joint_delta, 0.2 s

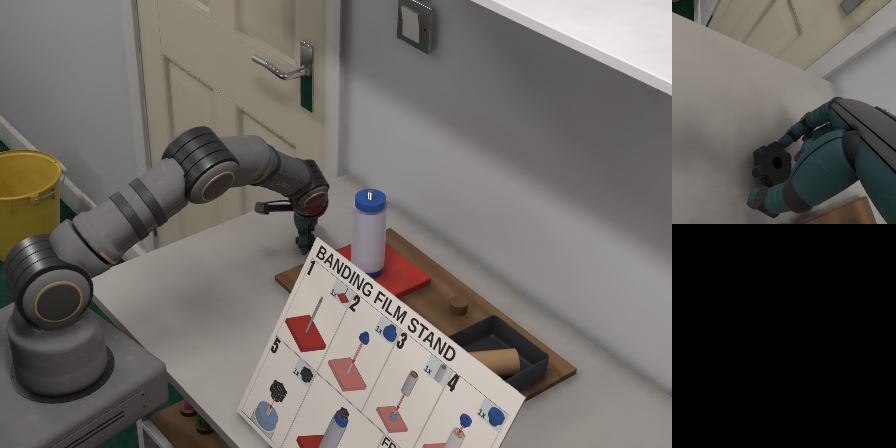R joints 20 57 26 77 10 22 -55, 624 56 870, 0 0 -100, 80 59 0, 31, tips 13 9 105, 13 68 105, 5 37 63. Torso joints 589. Camera -574 -1113 2050, 61 56 -57, 68 -73 2

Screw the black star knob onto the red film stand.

R499504500498499497499499t500501500i500496500m500501499
